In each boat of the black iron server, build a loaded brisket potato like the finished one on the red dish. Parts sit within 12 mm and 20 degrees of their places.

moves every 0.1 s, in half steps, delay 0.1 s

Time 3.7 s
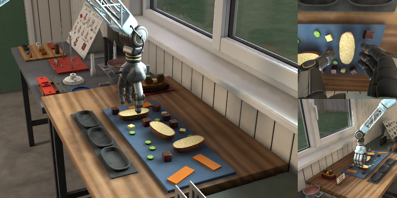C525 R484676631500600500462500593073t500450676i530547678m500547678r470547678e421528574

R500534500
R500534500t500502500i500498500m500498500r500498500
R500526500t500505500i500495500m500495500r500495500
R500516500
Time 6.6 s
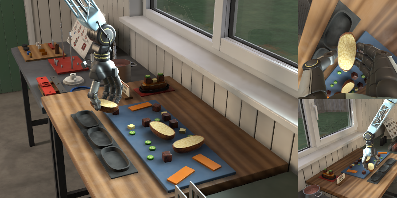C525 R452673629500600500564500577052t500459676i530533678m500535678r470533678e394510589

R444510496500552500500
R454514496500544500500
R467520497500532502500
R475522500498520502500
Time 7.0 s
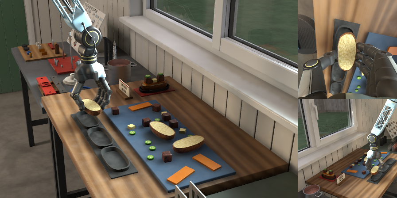C525 R441675628501600500586499551052t500459676i530533678m500535678r470533678e388509593

R489514498498510500500
R496504501
hold
R502498498502500500500
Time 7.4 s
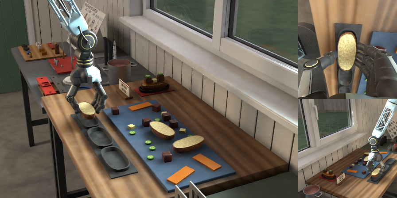C525 R438679628500600499591500542052t500459676i530533678m500535678r470533678e387511595

hold
hold
R500506500
R502516500
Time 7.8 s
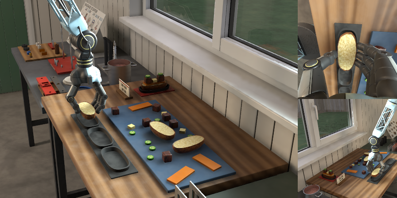C525 R438678628500600500591500542052t500459676i530533678m500535678r470533678e387510595

R504526499
R502530500t500504499i500498499r500498499
R500522500t500501500i500499500m500499500r500499500
R500510500t500499500i500501500m500501500r500501500
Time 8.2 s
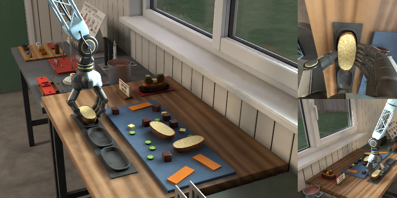C525 R439685628500600500591500542052t500459676i530533678m500535678r470533678e390515597

hold
Rt500499500i500501500m500502500r500501500
Rt500499500i500502500r500502500
Rt500497500i500504500m500503500r500504500
Rt500493500i500509500m500507500r500510500
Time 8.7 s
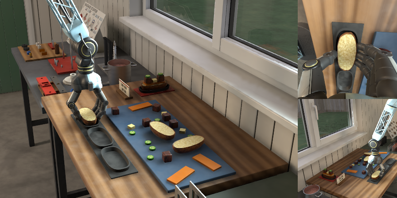C525 R439685628500600500591500542056t500457676i530535678m500537678r470534678e390515597

Rt500499500i500503500m500501500r500504500
R502486500t500498500i500505500m500503500r500505500
R505466497t500496500i500506500m500505500r500506500
R528452487500498500500t500494500i500507500m500507500r500507500
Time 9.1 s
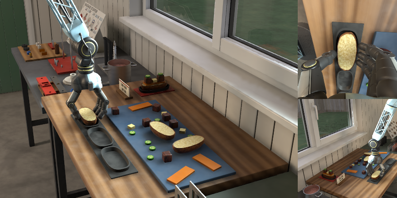C525 R439684628500600500591500542062t500454676i530540678m500540678r470540678e390514596

R558452474500496500500t500496500
R586462464500494500500t500499500i500503500
R605472456500492500500
R614482451500492500500
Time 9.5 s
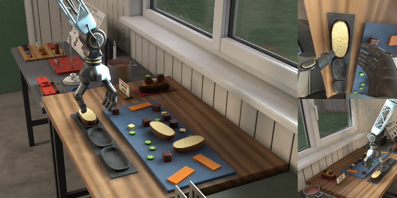C525 R453674622501600500589499545073t500450676i530547678m500547678r470547678e395510587

R618490450500492500500
R616496451500492500500e559532470
R616500451500492500500
R616502453500492500500
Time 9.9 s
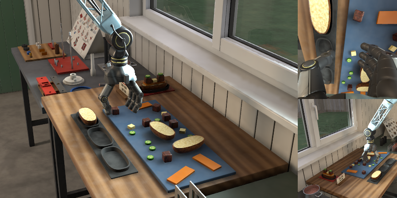C525 R475672612500600500587500550073t500450676i530547678m500547678r470547678e406515582

R616506451500492500500
R605510456500492498500
R590512461502494498500
R569512472502496498500
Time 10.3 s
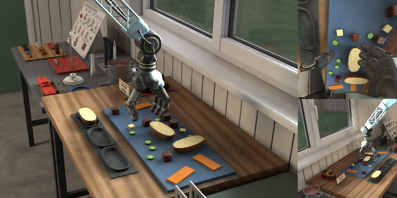C525 R502673601499600500583501556073t500450676i530547678m500547678r470547678e422528573

R548514479500496498500
R526510490
R509504496
hold
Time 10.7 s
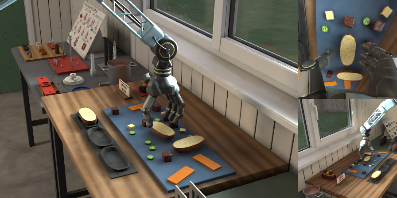C525 R512676598500600500582501558073t500450676i530547678m500547678r470547678e426533571

hold
R498510502
R497522503
R498532500
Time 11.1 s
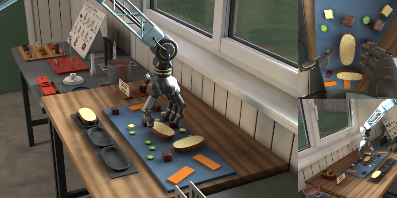C525 R511677597500600500582500558073t500450676i530547678m500547678r470547678e427534572

R500530500t500502500i500498500m500498500r500498500
R500522500t500505500i500495500m500495500r500495500
R498514500
Rt500505500i500495500m500495500r500495500
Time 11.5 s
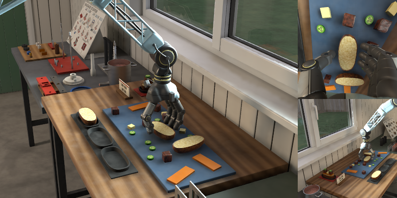C525 R511683598500600500582500558068t500452676i530545678m500544678r470545678e428537572

Rt500505500i500495500m500495500r500495500
Rt500505500i500495500m500495500r500495500
Rt500505500i500495500m500495500r500495500
Rt500506500i500495500m500495500r500495500
